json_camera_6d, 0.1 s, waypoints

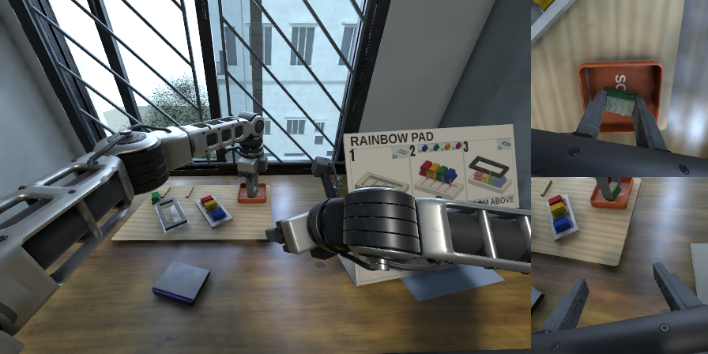R 51 101 381, -29 27 92, 91 -20 35, 80. L -41 40 613, 0 87 50, 25 -48 84, 33. Base. Camera 379, 0 -87 -50
{"right": {"position": [0.051, 0.101, 0.381], "rotation": [-0.279, -0.942, 0.185, 0.915, -0.202, 0.350], "gripper": 0.080}, "left": {"position": [-0.041, 0.040, 0.613], "rotation": [-0.968, -0.127, 0.216, 0.251, -0.483, 0.839], "gripper": 0.033}, "base": [0.000, 0.000, 0.000]}

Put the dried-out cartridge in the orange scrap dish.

{"right": {"position": [0.051, 0.101, 0.381], "rotation": [-0.280, -0.942, 0.185, 0.914, -0.202, 0.350], "gripper": 0.080}, "left": {"position": [-0.041, 0.040, 0.613], "rotation": [-0.968, -0.127, 0.216, 0.250, -0.483, 0.839], "gripper": 0.047}, "base": [0.000, 0.000, 0.000]}
